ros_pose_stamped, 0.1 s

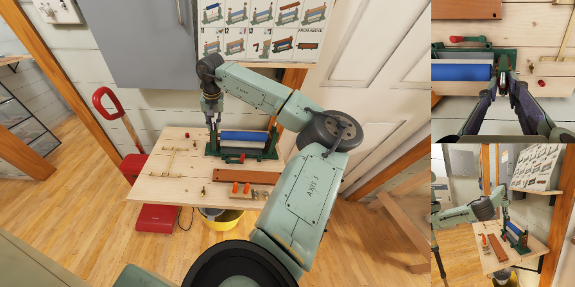R 712 223 161, 15 2 -99, -29 96 -2, 21. Base. Head 21 43. Camera 233 30 539, 68 26 -69, 36 -93 0
pose: {position: {x: 0.7116, y: 0.2232, z: 0.1609}, orientation: {x: -0.147, y: 0.986, z: 0.001, w: 0.075}}
gripper: {position: 0.0206}
base: {forward: 0.0000, left: 0.0000, turn_left: 0.000}
head: {pan: 0.369, tilt: 0.758}

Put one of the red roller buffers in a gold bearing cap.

pose: {position: {x: 0.7116, y: 0.2232, z: 0.1566}, orientation: {x: -0.147, y: 0.986, z: 0.001, w: 0.075}}
gripper: {position: 0.0146}
base: {forward: 0.0000, left: -0.0001, turn_left: 0.000}
head: {pan: 0.367, tilt: 0.756}
